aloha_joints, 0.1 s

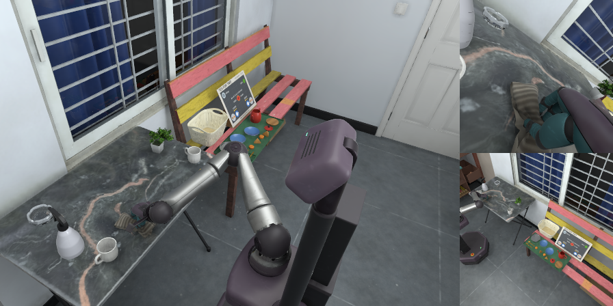R joints 40 72 82 114 -123 80 100, 571 78 756, 15 -5 -99, 93 -32 16, 0, tips 28 44 121, 20 62 125, 4 46 125, -12 47 122, -27 49 109. Torso joints 503. Base. Camera -65 654 1771, 33 -71 -62, -88 -47 7
[0.691, 1.255, 1.436, 1.982, -2.153, 1.398, 1.748, 0.00, 0.028, 0.044, 0.121, 0.020, 0.062, 0.125, 0.004, 0.046, 0.125, -0.012, 0.047, 0.122, -0.027, 0.049, 0.109, 0.503, 0.000, 0.000, 0.000]

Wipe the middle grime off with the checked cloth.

[0.814, 1.240, 1.443, 2.050, -2.148, 1.415, 1.785, 0.00, 0.020, 0.068, 0.108, 0.020, 0.043, 0.118, 0.005, 0.037, 0.119, -0.012, 0.047, 0.122, -0.028, 0.050, 0.109, 0.502, 0.000, 0.000, 0.000]
